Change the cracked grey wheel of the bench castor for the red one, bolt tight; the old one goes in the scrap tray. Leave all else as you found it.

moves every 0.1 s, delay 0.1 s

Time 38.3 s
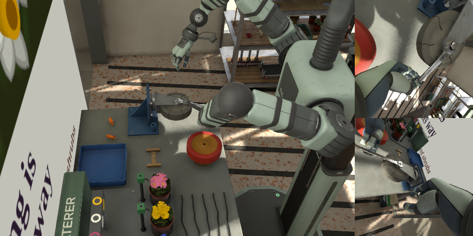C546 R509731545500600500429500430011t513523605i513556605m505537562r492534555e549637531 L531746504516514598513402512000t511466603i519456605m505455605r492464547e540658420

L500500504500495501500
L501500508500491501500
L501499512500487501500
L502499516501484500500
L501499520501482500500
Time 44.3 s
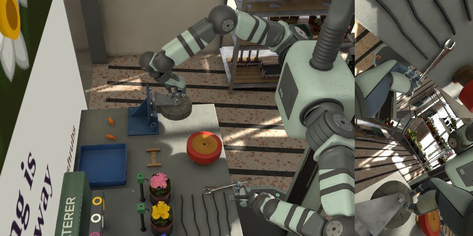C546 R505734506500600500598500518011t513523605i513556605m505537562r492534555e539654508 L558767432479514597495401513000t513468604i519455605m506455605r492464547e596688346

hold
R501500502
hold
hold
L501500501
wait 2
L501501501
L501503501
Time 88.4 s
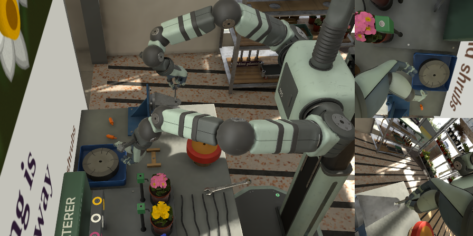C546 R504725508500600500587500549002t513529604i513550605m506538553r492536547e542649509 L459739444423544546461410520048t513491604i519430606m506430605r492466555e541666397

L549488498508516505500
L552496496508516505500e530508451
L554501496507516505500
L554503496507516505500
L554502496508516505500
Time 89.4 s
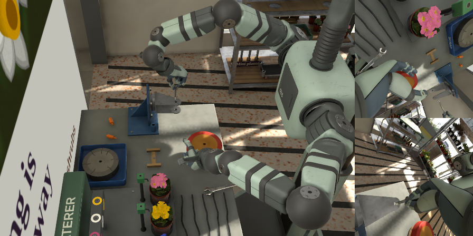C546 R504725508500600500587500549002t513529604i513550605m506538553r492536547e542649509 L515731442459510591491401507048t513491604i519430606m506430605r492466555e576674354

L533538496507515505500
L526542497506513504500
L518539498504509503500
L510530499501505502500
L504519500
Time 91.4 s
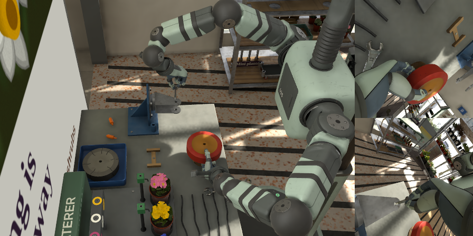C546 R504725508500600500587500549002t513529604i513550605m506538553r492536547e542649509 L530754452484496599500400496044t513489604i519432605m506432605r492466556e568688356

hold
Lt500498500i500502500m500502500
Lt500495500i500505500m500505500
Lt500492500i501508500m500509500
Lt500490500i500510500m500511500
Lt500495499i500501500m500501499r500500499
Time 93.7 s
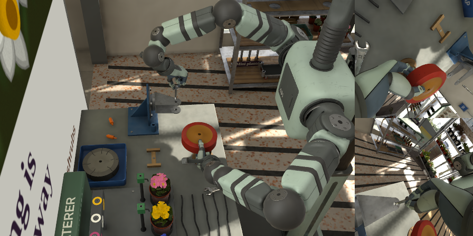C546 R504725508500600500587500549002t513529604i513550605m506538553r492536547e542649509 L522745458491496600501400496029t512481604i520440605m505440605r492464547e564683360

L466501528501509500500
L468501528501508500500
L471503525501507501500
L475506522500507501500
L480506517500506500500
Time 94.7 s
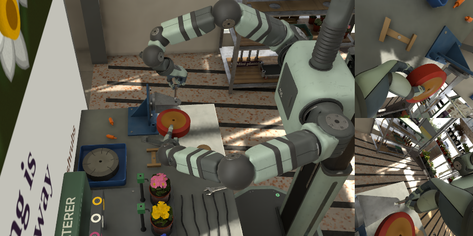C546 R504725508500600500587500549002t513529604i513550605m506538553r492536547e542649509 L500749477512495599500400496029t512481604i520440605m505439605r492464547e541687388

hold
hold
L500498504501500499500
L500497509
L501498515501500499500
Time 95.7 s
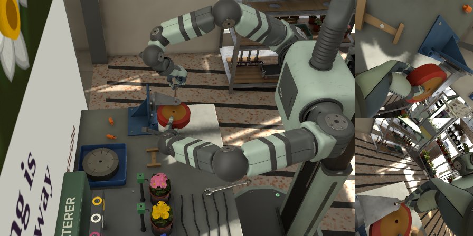C546 R504725508500600500587500549002t513529604i513550605m506538553r492536547e542649509 L500749488512495599498400495029t512481604i520440605m505439605r492464547e538688394

L503499513
L503499513m499517494
L503499513
L503499513
L503499511
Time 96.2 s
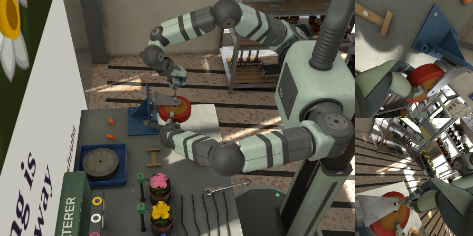C546 R504725508500600500587500549002t513529604i513550605m506538553r492536547e542649509 L501749495512495599498400495029t512481604i520440605m505439605r492464547e537689399

L502499508
hold
L501499502
hold
hold
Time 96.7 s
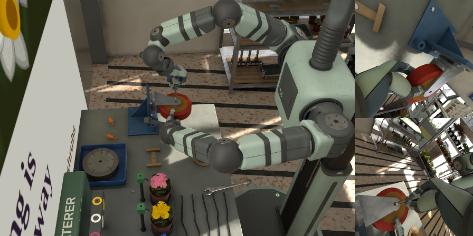C546 R504725508500600500587500549002t513529604i513550605m506538553r492536547e542649509 L501749499512495599498400495029t512481604i520440605m505439605r492464547e536689402

hold
L502499502
L503499503
L503499503
hold
hold
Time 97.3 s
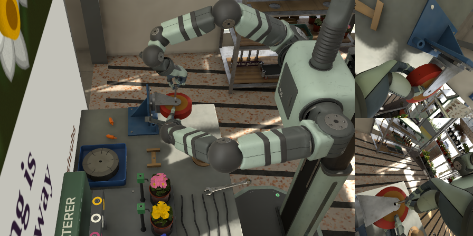C546 R504725508500600500587500549002t513529604i513550605m506538553r492536547e542649509 L502749500512495599498400495029t512481604i520440605m505439605r492464547e536689402

hold
hold
R502501500
R502503500
R503505500
R503505499
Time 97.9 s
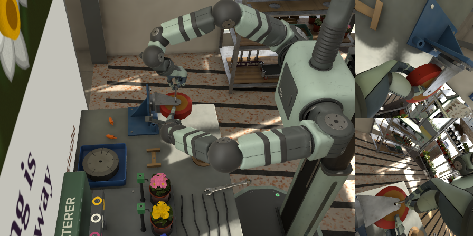C546 R504726508500600500587500549002t513529604i513550605m506538553r492536547e542649509 L502749500512495599498400495029t512481604i520440605m505439605r492464547e536689402

R503505499
R502506500
R501506500
R501506500
R501505500
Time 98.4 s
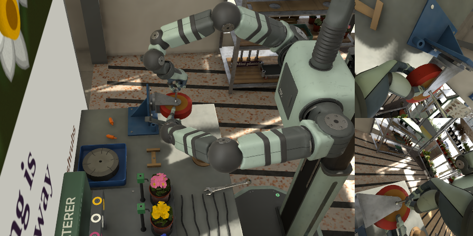C546 R505729508500600500587500549002t513529604i513550605m506538553r492536547e542651507 L502749500512495599498400495029t512481604i520440605m505439605r492464547e536689402

R502505500
R501505500
R501505500
R501505500
R501506499
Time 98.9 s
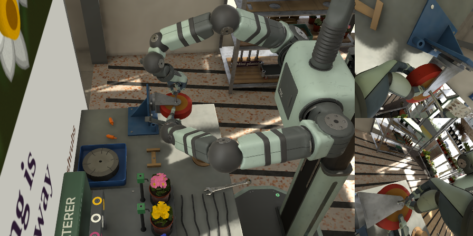C546 R505732508500600500587500549002t513529604i513550605m506538553r492536547e541653506 L502749500512495599498400495029t512481604i520440605m505439605r492464547e536689402

R501506499
R501505500
R501505500
R501505500
R501505500
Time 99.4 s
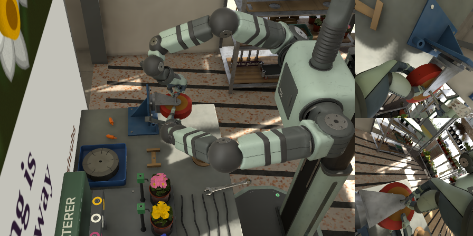C546 R504735508500600500587500549002t513529604i513550605m506538553r492536547e540655505 L502748500512495599498400495029t512481604i520440605m505439605r492464547e536689402

R501505500 Lt504466486i497520494m500517494
R501506500
R501506500
R501506500
R501505500 Lt504465485i499521493
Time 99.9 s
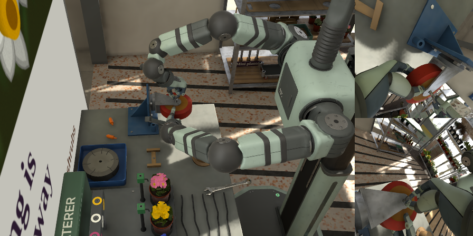C546 R504738508500600500587500549002t513529604i513550605m506538553r492536547e540657504 L502748500512495599498400495029t512481604i518439605m505439605r492464547e536689402

R501505499
R501505500
R501506500
R501499500
hold
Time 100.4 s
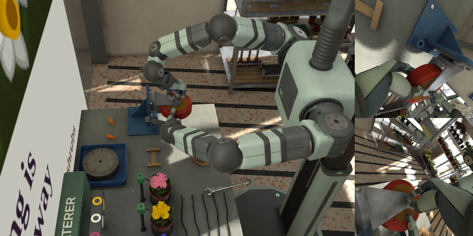C546 R504740508500600500587500549002t513530604i513550605m506538553r492536547e539659503 L502748500512495599498400495029t512481604i520440605m505439605r492464547e536689402

hold
R501499499t500506498
Rt500504499i501494498
Rt500505498i501493497m500500501
R501500499t500506498i501492497
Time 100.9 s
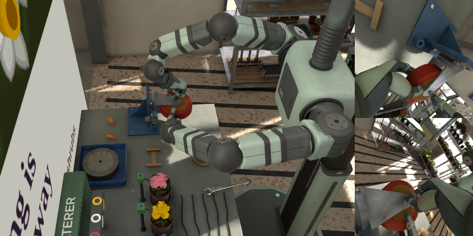C546 R504739508500600500587500549000t514535602i514547604m506538553r492536547e539658503 L502748500512495599498400495029t512481604i520440605m505439605r492464547e536689402

R501497500i502491496
R501493500
R501488500t500502499i501494497m500500499
R502485500t501504499i501493498
R502485500t500495502i499504502m499499509r500497509
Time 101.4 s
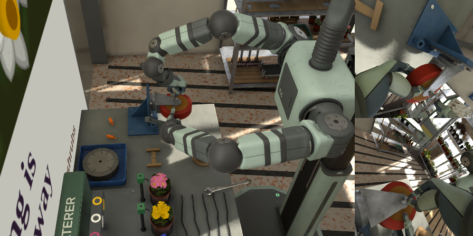C546 R504735508500600500587500549000t513536602i514545603m506538553r492536547e540656504 L502749499512495599498400495029t512481604i520440605m505439605r492464547e536689402

Rt499498502i499501502
R502498500t499499502i499499501
Rt499502501i500496500r500500502
Ri501496500
Rt500501500i500498500
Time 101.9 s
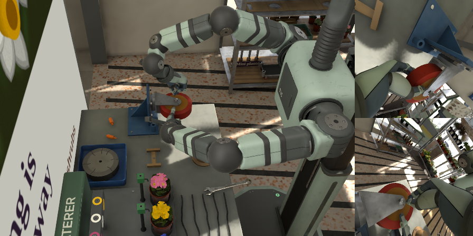C546 R504732508500600500587500549000t512534605i514545606m505537562r492533556e541653506 L502749500512495599498400495029t512481604i520440605m505439605r492464547e536689402

R502501501t501496500i500503500
R502503501t500491500i499508500
R502505501t500490499i498513500
R502506501i499511500
R502507501t500496500
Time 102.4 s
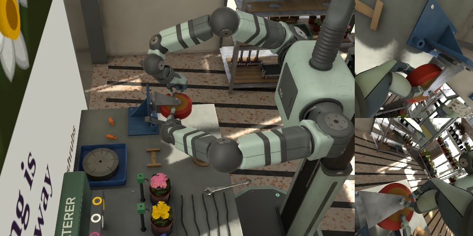C546 R505734508500600500587500549006t512526604i513552607m505537562r492533556e540654505 L502748500512495599498400495029t512481604i520440605m505439605r492464547e536689402

R502507500i500502499
R502507500
R502507500
R501507500
R501507500
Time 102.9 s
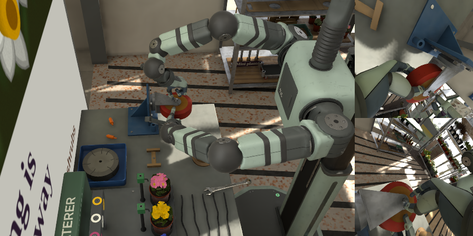C546 R505737508500600500587500549010t512523605i513555605m505537562r492533556e540656503 L502748500512495599498400495029t512481604i520440605m505439605r492464547e536689402

R501506500
R502505500
R502504500
hold
hold
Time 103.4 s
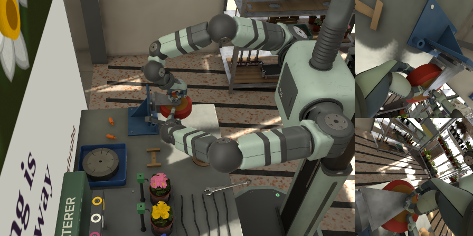C546 R505740508500600500587500549010t512523605i513555605m505537562r492533556e539658502 L502748500512495599498400495029t512481604i520440605m505439605r492464547e536689402

Rt500503500i500499500
Rt500506500i500495500 Lt504466486m500517494
Rt500506500
Rt500505500i500495500
Rt500504499i500497499
Rt501509497i501493497m500500498r500501498
Rt501514495i502488495m500500497r500500497
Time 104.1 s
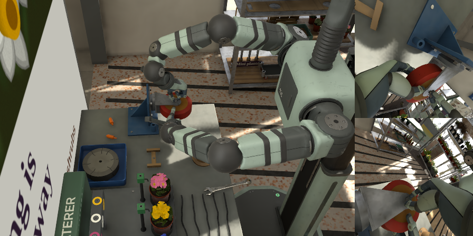C546 R505740508500600500587500549003t512528605i513550605m505537562r492533556e539658502 L502749500512495599498400495029t512481604i520440605m506439605r492464547e536689402

Ri502488495
Rt501514495i502487496m500500497r500500498
Rr500500498
Rm500500497r500500498
Ri502487495r500500498
hold
Rm500500498r500500498
hold
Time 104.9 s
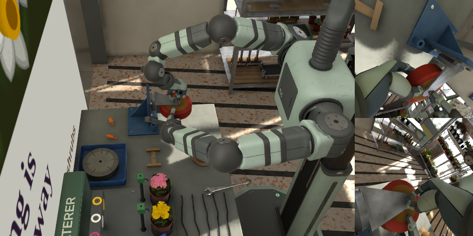C546 R505740508500600500587500549002t513529605i513549605m505537557r492534550e539658502 L502748500512495599498400495029t512481604i520440605m506439605r492464547e536689402

R501500500500502500500
R501500500500510500500i502488495m500500498r500501498
R501500501500521500500
R501501501499536500500
R502501501499548501500
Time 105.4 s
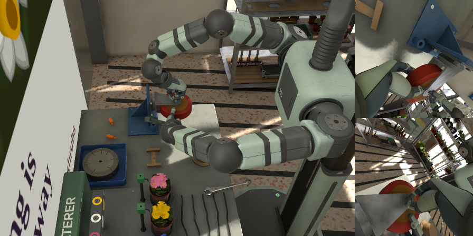C546 R505740508500600500596500529002t511529604i513549605m505537554r492535547e537658509 L502748499512495599498400495029t512481604i520440605m506439605r492464547e536689402

R502501501499553501500t504514495m500500499r500501500
R502501500500553500500
R501501500499553500500
R501501500499554501500
R501501501499554501500
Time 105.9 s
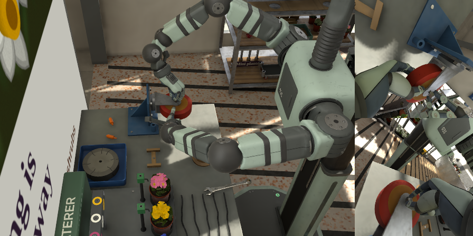C546 R505740508500600500584500446001t511529604i513549605m505537553r492536547e538654533 L502749500512495599498400495029t512481604i520440605m506439605r492464547e536689402

R501502501500553500500
R501502501500553500500e521480526
R501501501500554501500
R501502501500554501500
R501502501500553500500t505514496
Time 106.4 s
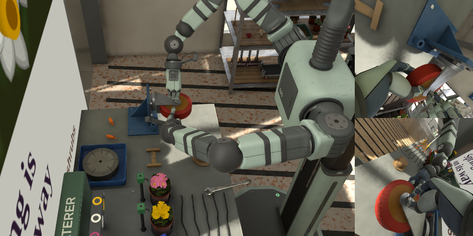C546 R504740508500600500500500400001t511530604i513550605m505537553r492536547e549642548 L502748500512495599498400495029t512481604i520440605m506439605r492464547e536689402

R501502501500554500500
R501502501500554501500
R501501501500553501500
R501502501500552500500e502488467
R501502501500550500500e496496471
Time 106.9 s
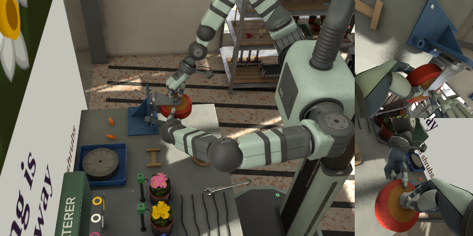C546 R505740509500600499412500453001t514530605i513550605m505537553r492536547e556633544 L502749500512495599498400495029t512481604i520440605m506439605r492464547e536689402

R501502501501549500500e489504473 Lt505466486i498520493
R501502501501550500500e484509465
R501501500501551500500t500513495
R501501500501552501500
R501501500501553501500
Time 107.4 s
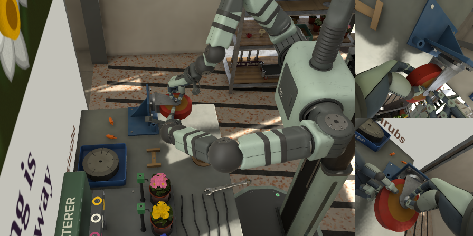C546 R505740509500600500409501542002t514529605i513549605m505537553r492536547e552633526 L502749500512495599498400495029t513481604i520440605m506439605r492464547e536689402

R501501500500554500500e487519466
R501501501499555500500
R501501501500554501500
R502500500500554501500
R502500500500554500500
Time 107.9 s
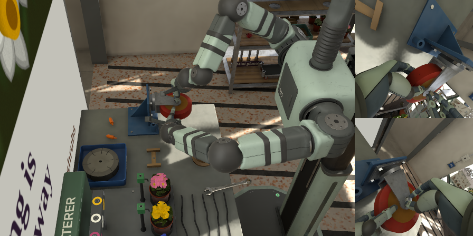C546 R505740509500600500485500599002t512528605i513548605m505537553r492536547e546643508 L502748499512495599498400495029t513481604i520440605m506439605r492464547e536689402

R502501500499553500500t504516494i502489496e490527481
R501501500499553500500e493525481
R501500500499553500500
R501500500499547500500t502508498i501494498e490521499
R501500501500536500500t500499500i500499500
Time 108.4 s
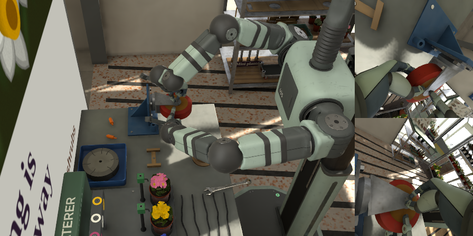C546 R505741509500600500575500566002t513529604i514549605m505537553r492536547e540657501 L502748499512495599498400495029t513481604i520440605m506439605r492464547e536689402

R501500501500523500500t500499500i500499499e495506506
Rt500499500i500500499
R502500500499502500500t500499500
Rt500499500i499501500
Rt500496500i499503500
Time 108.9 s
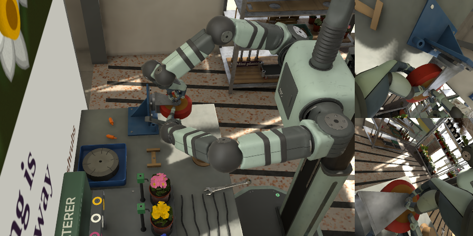C546 R505741509500600500591500542005t512526605i513551604m505537553r492536547e538660503 L502748500512495599498400495029t513481604i520440605m506439605r492464547e536689402

R501500500500494500500i499503500
R501500500500483500500i500502500m500500501r500500501
R502500500501470500500t501499500m500500503r500499504
R502499500501457500500i500501501r500499504
R502499501501449500500m500499506r500499505
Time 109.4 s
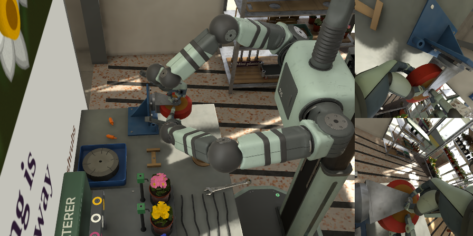C546 R505741509500600500572500569010t512523604i513554605m505537555r492535550e540657500 L502749500512495599498400495029t513481604i520440605m506439605r492464547e536689402

R502500501500447500500i500501500m500500504r500499504e516473501
R502501501500447500500m500500504r500499503e512475511
R500500501500447500500m500501503r500500502
R500499501501447501500m500500502
R501500500501447501500m500500502e515476514
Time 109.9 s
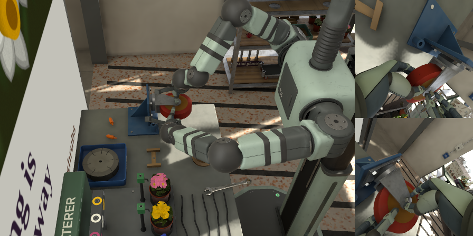C546 R505741509501600500482500598011t512523604i513556605m505537561r492534555e548643502 L502748500512495599498400495029t513481604i520440605m506439605r492464547e536689402

R501500500500447500500
R500500501500446500500
R500500501500447500500 Lt506466485
R500501500500448500500
R500501500500450500500e504492544
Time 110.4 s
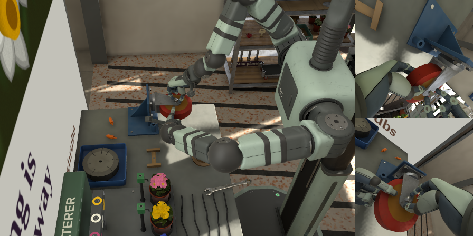C546 R505741509501600500408501540011t512523605i513556605m505537562r492534555e555632514 L502748499512495599498400495029t514481604i520440605m506439605r492464547e536689402

R500500501500453501500e506493534
R501499500501454501500e504499538
R501499499501454500500
R501500500500453500500
R501501501500450500500
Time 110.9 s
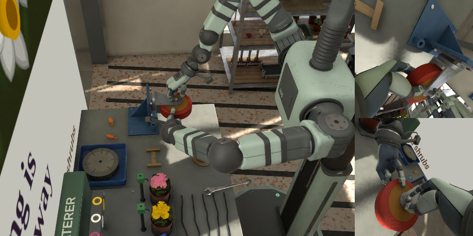C546 R504741509500600500410500456011t512523605i513556605m505537562r492534555e557631537 L502748499512495599498400495029t514481604i520440605m506439605r492464547e536689402

R501501500500447500500
R501500498500446500500
R501500499501446500500 Lt503466485i497521493
R501500499501446500500
R502500499501446500500
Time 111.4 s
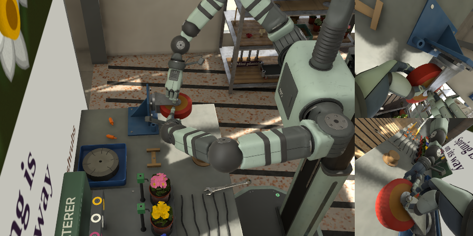C546 R504741509500600500485500401011t512523605i513556605m505537562r492534555e551640548 L502749500512495599498400495029t514481604i520440605m506439605r492464547e536689402

R503500499500446499500
R503500499501446499500
R502500500501446500500
R502499499501446500500
R502499499501447499500
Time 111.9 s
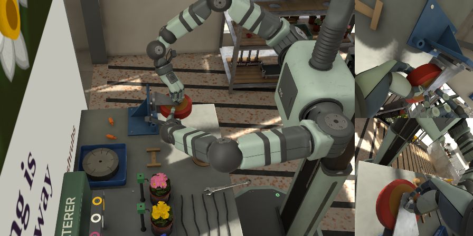C546 R504741509499600500568500427011t512523605i513556605m505537562r492534555e540651537 L502749500512495599498400495029t513481604i520440605m506439605r492464547e536689402

R502500500501447499500
R502500500501447500500
R502499499501447500500t500501500i499501500
R502499499501455500500t500504500i500497500
R501499500501466499500t500505500
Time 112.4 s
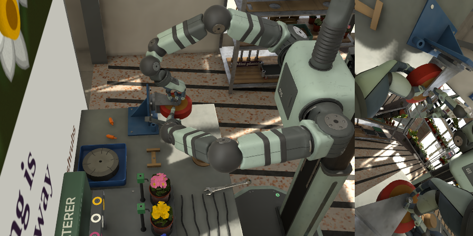C546 R505741508500600500597500526010t512523605i513556605m505537562r492534555e536658515 L502748500512495599498400495029t513481604i520440605m506439605r492464547e536689402

R501499500500480500500t500505500i500496500
R501500500500492500500t500505500i500496500
R502500501i500496500
Rt500499500i500496500
Rt501505498i501497499
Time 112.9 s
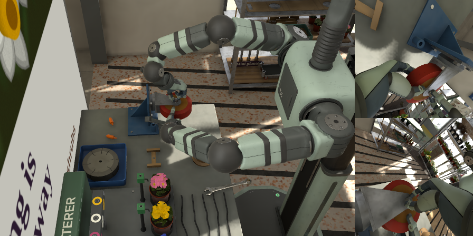C546 R505741509500600500587500549004t512528605i513551605m505537562r492534555e538660503 L502748500512495599498400495029t513481604i520440605m506439605r492464547e536689402

R502501500500508500500t501511496i501493497m500500498r500500498
R501501500500519500500t502517494i502488495m500500497
R501501501499533501500r500500497
R502501501499546501500t502515495m500500497
R502501501499553500500r500500498
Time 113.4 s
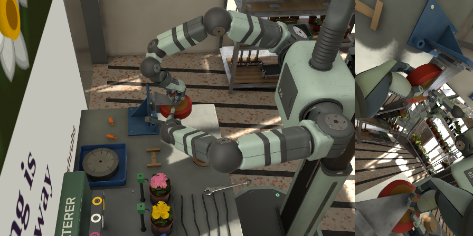C546 R504741508500600500599500516001t511529604i513550605m505537559r492534553e536659513 L502749499512495599498400495029t513481604i520440605m506439605r492464547e536689402

R502501501499554500500t503514495m500500497r500500498
R502501501500554501500
R501501500500554501500t505514495m500500497r500500498
R501501501499554500500
R501501501499554500500m500500498r500500498
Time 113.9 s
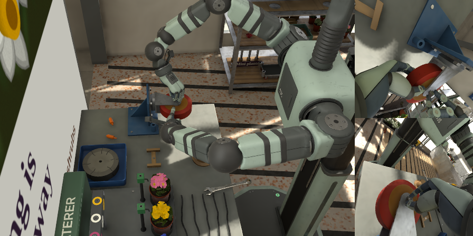C546 R504741508500600500567500426001t512530604i513550605m505537555r492534550e539652535 L502748499512495599498400495029t513481604i520440605m506439605r492464547e536689402

R501501501500553501500
R501501501500553501500t503513496m500501498r500501498
R501502501500554501500
R501502501500554500500
R501501501500554500500
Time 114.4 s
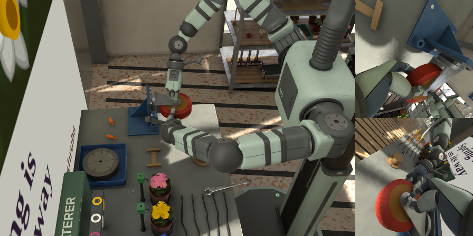C546 R504741508500600500484500401002t513530604i513550605m505538553r492535547e550640546 L502748499512495599498400495029t513481604i520440605m506439605r492464547e536689402

R501502501500554501500r499501500
R501501501500552501500 Lt503465485
R500501501500551500500e504487470
R500502501500551500500e499494472
R501502501500550501500e493502474
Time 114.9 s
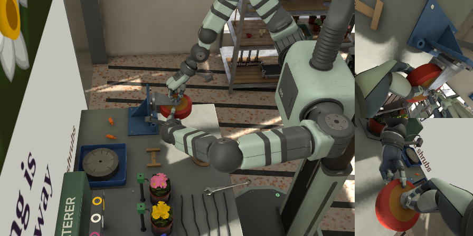C546 R505741509501600500406501466002t514530604i513551605m505538552r491536547e556631539 L502748499512495599498400495029t513481604i520440605m506439605r492464547e536689402

R501501501501550501500e487508470
R500501501501551500500t499513496
R500501501500552500500
R501500501500553501500
R501501501500554501500e486520468
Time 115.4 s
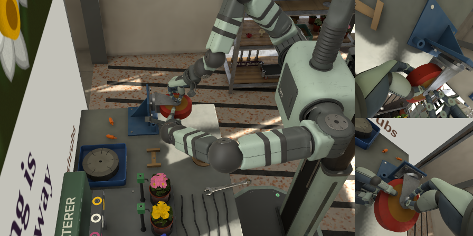C546 R505741509500600500416500555002t514529605i513549604m505538552r491536547e553634519 L502748499512495599498400495029t513481604i520440605m506439605r492464547e536689402

R501501501500555500500
R501501501500555500500
R502501501500555500500
R502501501499555500500t503516494i502491497
R502501501499555499500e487530485
